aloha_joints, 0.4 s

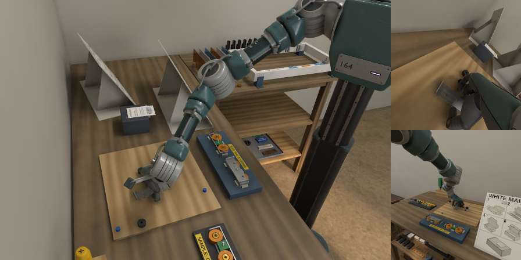R joints 51 32 -74 46 40 -88 133, 556 -380 6, -1 1 -100, -35 -94 0, 26, tips 16 18 107, 17 75 108, 6 43 74, -10 41 66, -21 39 60. Torso joints 883. Base. Camera 968 119 754, -63 -49 -60, -64 77 4
[0.897, 0.556, -1.296, 0.807, 0.706, -1.530, 2.316, 0.27, 0.016, 0.018, 0.107, 0.017, 0.075, 0.108, 0.006, 0.043, 0.074, -0.010, 0.041, 0.066, -0.021, 0.039, 0.060, 0.883, 0.000, 0.000, 0.000]

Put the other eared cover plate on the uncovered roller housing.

[0.898, 0.552, -1.296, 0.800, 0.706, -1.527, 2.315, 0.20, 0.016, 0.023, 0.107, 0.016, 0.070, 0.108, 0.006, 0.043, 0.073, -0.010, 0.041, 0.066, -0.021, 0.039, 0.059, 0.883, 0.000, 0.000, 0.000]
